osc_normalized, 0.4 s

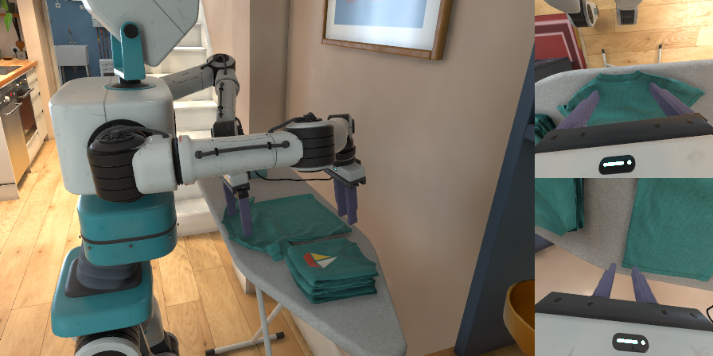R 595 -14 937, 20 2 -98, -9 100 1, 37. L 318 90 906, 13 2 -99, -10 100 0, 118. Base. Camera 85 -860 1434, 29 88 -38, 95 -30 2

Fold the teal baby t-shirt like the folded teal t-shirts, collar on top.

[0.000, 0.000, 0.000, 0.000, 0.000, 0.000, 0.42, 0.024, -0.048, 0.119, 0.000, -0.001, 0.021, -0.49, 0.000, 0.000, 0.000]
